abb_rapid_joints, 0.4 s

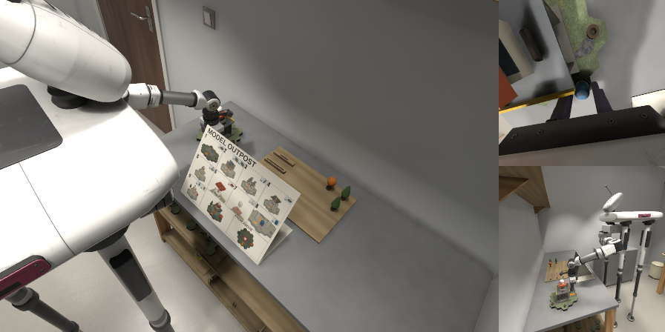R joints -82 99 109 98 84 67 -13, 669 303 42, 4 -1 -100, 0 -100 1, 36. Torso joints 683. Base. Camera 105 -461 931, 49 46 -74, 74 -67 7
MoveAbsJ [-82.2,98.5,109.3,98.2,84.0,67.3,-13.4], vmax, fine, tool0;
g_MoveTo 35.6;
Set_torso [683.3];
Set_base [0.0,0.0,0.0];

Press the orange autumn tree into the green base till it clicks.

MoveAbsJ [-83.0,100.9,106.9,99.5,81.8,68.9,-13.4], vmax, fine, tool0;
